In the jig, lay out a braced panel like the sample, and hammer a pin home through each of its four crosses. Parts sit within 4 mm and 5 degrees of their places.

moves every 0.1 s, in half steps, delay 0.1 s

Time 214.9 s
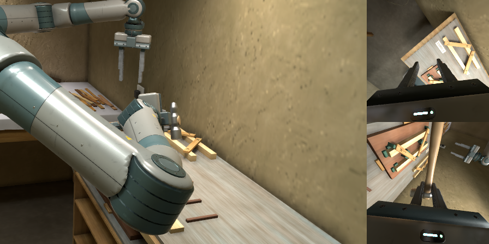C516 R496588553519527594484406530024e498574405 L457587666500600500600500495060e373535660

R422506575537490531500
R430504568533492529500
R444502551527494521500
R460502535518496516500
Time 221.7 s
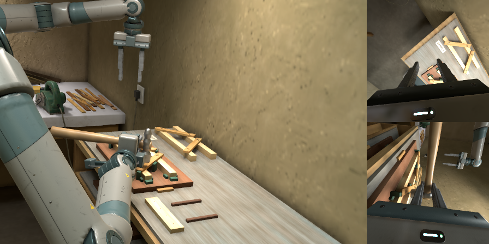C516 R477610569508506599506400506025e476611417 L457586666500600500600500495060e373535660

hold
hold
hold
hold
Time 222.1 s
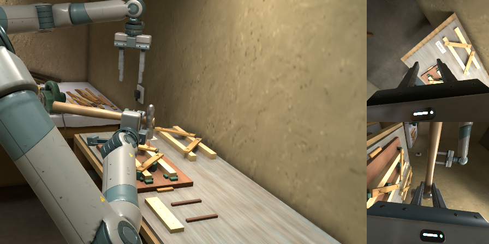C516 R478593571508498600505400498024e480609420 L457587667500600500600500495060e373535660

hold
hold
hold
R501360516517500500500
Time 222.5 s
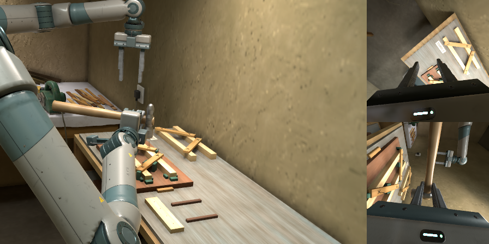C516 R478593571508498600505400497024e480609420 L457587667500600500600500495060e373535660

R501254526530500502500
R498360513513498502500
R493596485479498505500
R493810458452498505500
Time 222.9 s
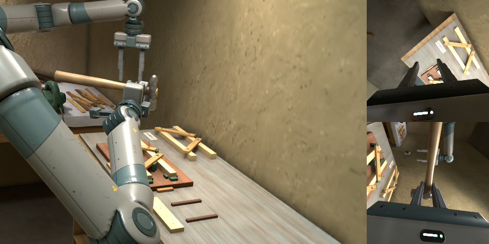C516 R478569574508489599506401488024e488604428 L457587666500600500600500495060e373535660

R493884444442500505500
R493692465470500504500
R497424500510500500500
R502220531538502502500
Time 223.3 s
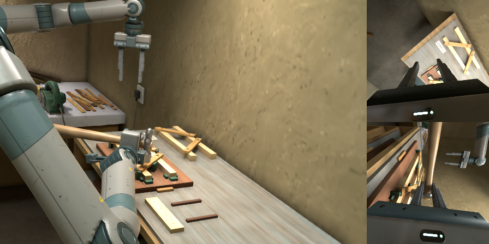C516 R477612569507509599506401509025e478609417 L457586666500600500600500495060e373535660

R502116546558500497500
R496300519531500498500
R492568484491498499500
R493798455456500503500
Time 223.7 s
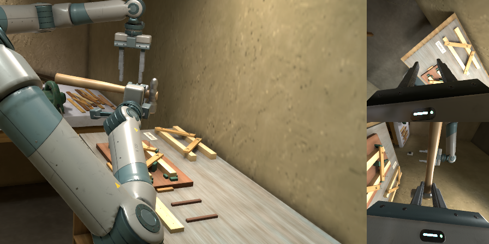C516 R478570574508491599507401491024e489603428 L457587667500600500600500495060e373535660

R493880444445500505500
R494692467470500504500
R498424503510500500500
R502220531536502501500e564468565
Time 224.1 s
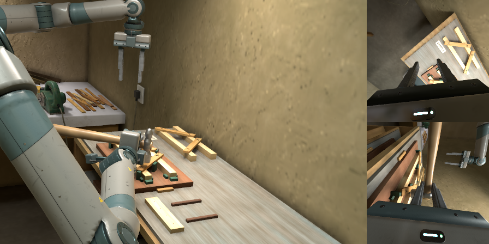C516 R477612569507509599506401509025e478609417 L457586666500600500600500495060e373535660

R503116544558500497500e578466607
R497300518531498498500e536486553
R493566483493498500500e479510475
R493798455456500503500e435532419
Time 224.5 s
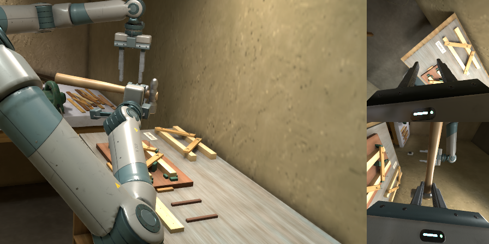C516 R478571574508492599507401491024e489603428 L457587667500600500600500495060e373535660

R492880443445500505500
R492692467470500504500
R496424502510500500500
R502218531536502501500
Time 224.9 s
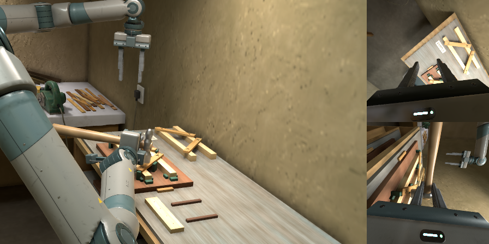C516 R477612568507509599507401509025e478609417 L457586666500600500600500495060e373535660

R502118546558500497500
R496300519532498496500
R492568484493498500500
R493798455456500503500
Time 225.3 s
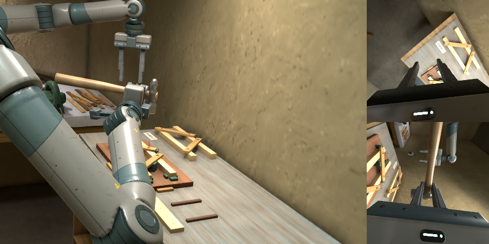C516 R478571574508491599507401491024e488603428 L457587667500600500600500495060e373535660

R493880444444500507500
R494692467470500504500
R499424502510500500500
R502218531539502501500
